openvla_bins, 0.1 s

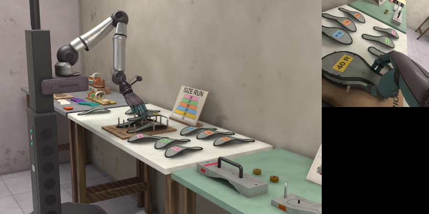R -98 48 2243, 25 91 33, 51 17 -84, 43, tips 16 16 124, 24 76 126, 6 72 125, -11 43 56, -22 42 51. Base. Camera 601, 0 -98 -21

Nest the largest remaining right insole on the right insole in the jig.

128 135 130 128 128 128 74 128 127 128 128 128 128 128 128 128 128 128 128 128 128 128 128 128 128
